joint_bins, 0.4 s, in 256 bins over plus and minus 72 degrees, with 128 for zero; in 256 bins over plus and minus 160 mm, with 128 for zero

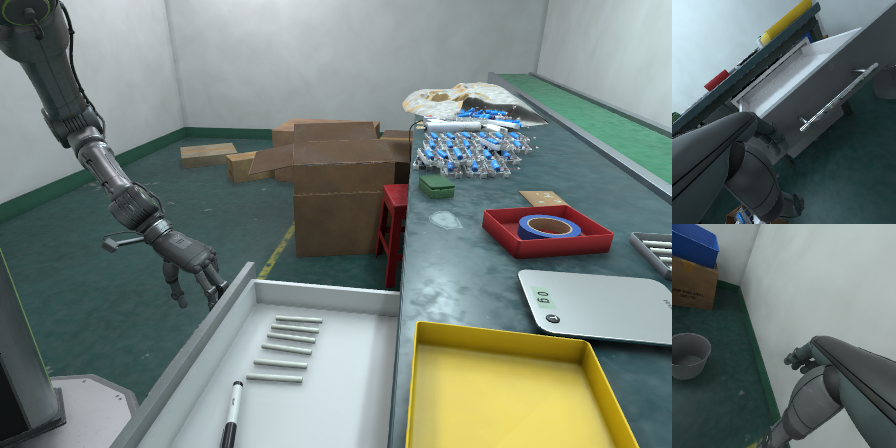R joints 36 15 99 11 -97 12, 728 -266 882, 0 0 -100, 100 0 0, 114, tips 18 -13 147, 25 124 148, 5 125 149, -15 125 145, -33 123 122. L joints -53 14 121 -20 -33 50, 147 443 600, 11 8 -99, -81 -57 -14, 70, tips 18 -12 148, 28 -99 149, 7 -99 149, -12 -48 78, -25 -46 71. Torso joints 691. Camera 969 246 1143, -75 51 -41, 57 82 -1

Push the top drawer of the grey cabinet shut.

128 128 128 128 128 128 255 128 128 128 128 128 128 128 128 128 128 128 128 128 128 128 132 132 127 130 125 131 156 128 128 128 128 128 128 128 128 128 128 128 128 128 128 128 128
